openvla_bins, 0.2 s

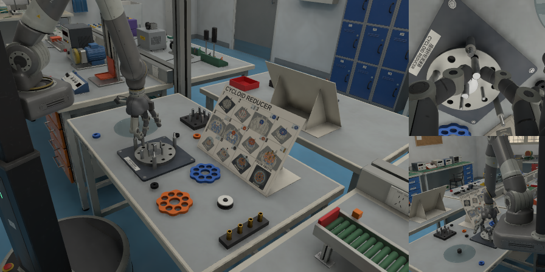R -258 -11 1306, 0 85 53, 31 -50 81, 8, tips 0 -18 175, 30 98 175, 0 14 178, -30 98 175. Base. Camera 722, 2 -87 -48

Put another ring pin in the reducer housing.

127 130 129 129 129 127 0 128 128 128 128 128 128 128 128 128 128 128 128 128 128 128
